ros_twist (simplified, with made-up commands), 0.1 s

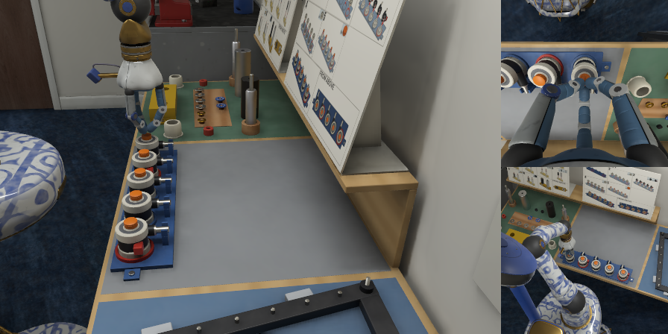R 379 178 89, 1 -1 -100, 50 87 0, 2, tips 0 -8 147, 9 5 147, -8 5 147. Base. Camera 490 -719 479, 12 86 -49, 99 -13 1

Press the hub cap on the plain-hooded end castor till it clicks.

twist: {linear: {x: 0.000, y: 0.000, z: 0.000}, angular: {x: 0.00, y: 0.00, z: 0.00}}
gripper: {position: 0.000}
thumb: {thumb_x: 0.000, thumb_y: 0.000, thumb_z: 0.000}
index: {index_x: -0.020, index_y: -0.015, index_z: 0.001}
middle: {middle_x: 0.014, middle_y: -0.007, middle_z: 0.002}
cmd_vel: {linear: {x: 0.000, y: 0.000}, angular: {z: 0.00}}
